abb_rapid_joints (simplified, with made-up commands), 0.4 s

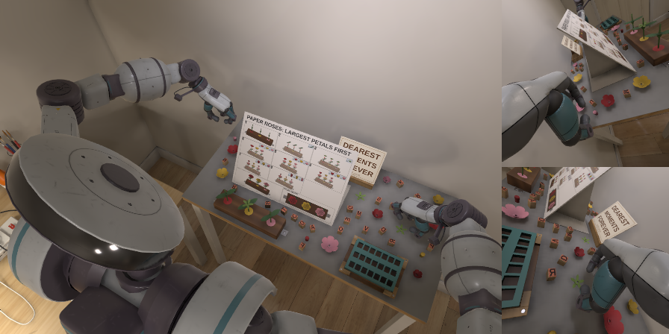R joints 65 66 -61 82 108 -54 -62, 682 -458 34, 0 0 -100, 49 87 0, 19, tips 24 30 133, 25 86 135, 8 54 93. L joints 102 55 -102 78 127 -54 -72, 752 325 113, 1 0 -100, -20 98 0, 9, tips 24 -37 133, 26 -79 135, 8 -54 92. Torso joints 508. Base. Camera -5 -331 1200, 46 33 -82, 49 -87 -8
T_ROB_R: MoveAbsJ [64.7,65.7,-60.7,81.8,108.0,-53.6,-61.8], v10, fine, tool0;
T_ROB_R: g_MoveTo 19.5;
T_ROB_R: Set_thumb [24.1,30.2,133.0];
T_ROB_R: Set_index [25.2,86.1,135.4];
T_ROB_R: Set_middle [8.5,54.2,92.7];
T_ROB_L: MoveAbsJ [102.1,54.7,-102.2,78.3,126.6,-53.8,-71.8], v10, fine, tool0;
T_ROB_L: g_MoveTo 8.8;
T_ROB_L: Set_thumb [24.2,-37.5,133.2];
T_ROB_L: Set_index [26.4,-79.0,135.4];
T_ROB_L: Set_middle [8.3,-54.4,92.4];
Set_torso [508.4];
Set_base [0.0,0.0,0.0];

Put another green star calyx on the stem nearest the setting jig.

T_ROB_R: MoveAbsJ [63.9,64.8,-60.7,80.6,107.9,-53.3,-63.2], v20, fine, tool0;
T_ROB_R: Set_thumb [24.2,30.1,133.0];
T_ROB_R: Set_index [25.0,86.1,135.3];
T_ROB_R: Set_middle [8.5,54.2,92.8];
T_ROB_L: MoveAbsJ [102.1,54.6,-102.2,78.2,126.6,-53.8,-71.9], v10, fine, tool0;
T_ROB_L: g_MoveTo 9.1;
T_ROB_L: Set_thumb [24.3,-37.6,133.2];
T_ROB_L: Set_index [26.4,-79.0,135.3];
T_ROB_L: Set_middle [8.3,-54.4,92.6];
